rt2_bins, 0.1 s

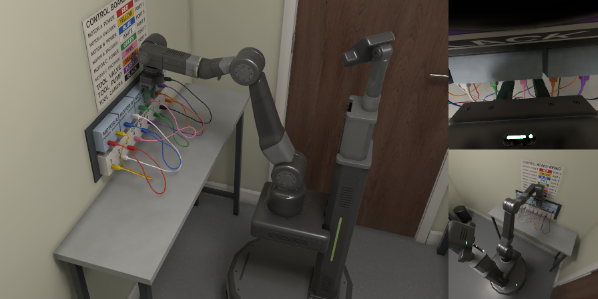R 639 -69 217, 17 0 -99, -1 -100 0, 35. Base. Camera -84 1382 1177, 22 -77 -60, -96 -29 1

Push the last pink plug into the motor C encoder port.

0 122 123 140 128 126 128 174 128 128 128
